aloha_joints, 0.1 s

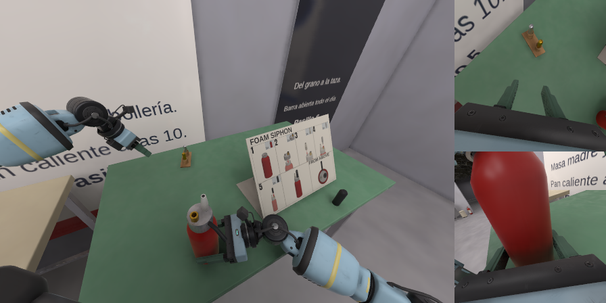R joints 69 20 -72 95 -62 42 -76, 368 129 55, -29 94 -19, 95 30 1, 76. L joints 112 70 -80 92 -91 70 -1, 585 430 179, 40 -17 -90, -39 -92 0, 47. Torso joints 407. Base. Head 12 37. Camera 198 18 526, 78 17 -60, 21 -98 0
[1.960, 1.214, -1.391, 1.604, -1.584, 1.227, -0.019, 0.43, 1.205, 0.354, -1.257, 1.656, -1.075, 0.734, -1.328, 0.69, 0.407, 0.000, 0.000, 0.000, 0.210, 0.647]

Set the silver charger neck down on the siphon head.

[1.961, 1.214, -1.392, 1.605, -1.585, 1.227, -0.019, 0.43, 1.204, 0.353, -1.263, 1.665, -1.083, 0.724, -1.322, 0.58, 0.407, 0.002, -0.001, 0.000, 0.208, 0.647]
